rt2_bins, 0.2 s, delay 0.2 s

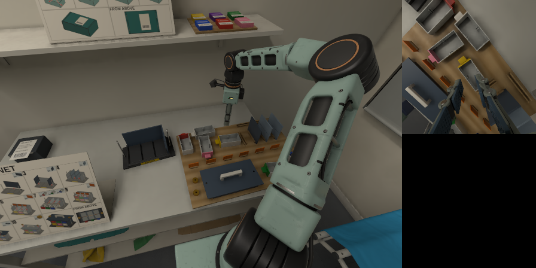R 568 -131 188, 0 1 -100, 92 -38 0, 30. Base. Head -12 47. Camera -2 119 741, 66 -14 -73, -21 -98 0

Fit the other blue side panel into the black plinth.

0 125 98 126 128 128 76 200 128 128 128 128 128
